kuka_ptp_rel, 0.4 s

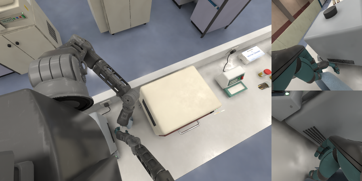R joints 41 -2 -139 68 -27 9 19, 89 115 57, 16 46 -87, -93 38 3, 42, tips 15 18 124, 21 75 125, 4 75 126, -12 76 122. L joints -7 60 -50 130 67 -68 -84, 134 165 270, 0 0 -100, 68 74 0, 0, tips 14 -37 125, 20 -50 125, 4 -48 126, -12 -47 122. Torso joints 737. Base. Camera 178 53 1025, 12 34 -93, 95 -32 0

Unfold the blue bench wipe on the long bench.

R: PTP_REL {A1 -1.79, A2 -7.30, A3 -1.28, A4 -7.55, A5 -10.87, A6 2.17, A7 11.25}
R: GRIP(41.4)
